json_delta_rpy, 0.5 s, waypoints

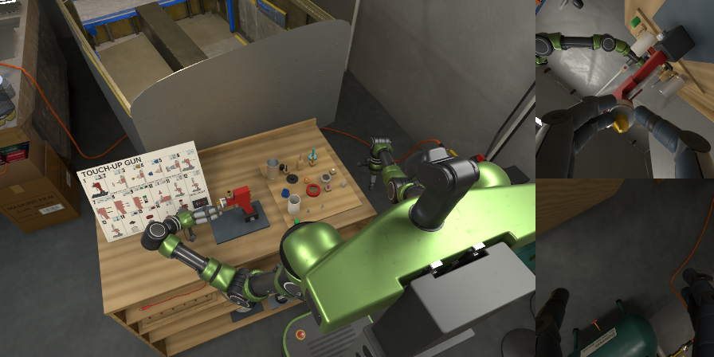R 634 -446 704, 28 -15 -95, 88 -37 31, 126, tips 0 -75 146, 12 74 147, -12 74 147. L 503 357 1035, 0 -100 0, 76 0 -65, 21, tips 0 19 145, 12 -18 146, -12 -19 147. Base. Camera -181 422 2066, 57 -22 -79, -37 -93 -1

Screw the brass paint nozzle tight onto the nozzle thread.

{"right": {"position": {"x": 0.0, "y": 0.2, "z": -0.1}}, "left": {"position": {"x": -3.3, "y": -0.5, "z": 16.3}, "rotation": {"roll": 0.1, "pitch": -0.1, "yaw": -0.1}, "grip": 0.17, "thumb": {"thumb_x": 0.0, "thumb_y": 0.3, "thumb_z": 0.3}, "index": {"index_x": 0.0, "index_y": -0.4, "index_z": 0.1}, "middle": {"middle_x": 0.0, "middle_y": 0.6, "middle_z": 0.1}}, "base": {"forward": 0.2, "left": -0.1, "turn_left": 0.0}}
